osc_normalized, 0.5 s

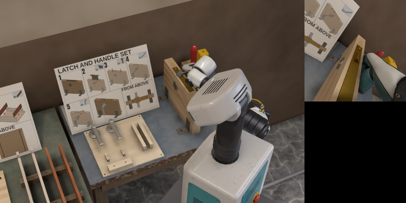R 471 -612 128, 5 -3 -100, 84 -54 6, 11, tips 17 27 107, 18 63 107, 7 44 73, -10 40 64, -21 39 59. Base. Camera -276 672 1498, 42 -57 -71, -81 -59 0

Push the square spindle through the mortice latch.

[-0.160, -0.309, -0.069, 0.053, 0.063, 0.060, 0.85, 0.004, 0.021, 0.000, 0.000, 0.000, 0.000, 0.000, 0.000, 0.006, 0.000, 0.002, 0.009, 0.000, 0.000, 0.000, 0.000, 0.000, 0.000]
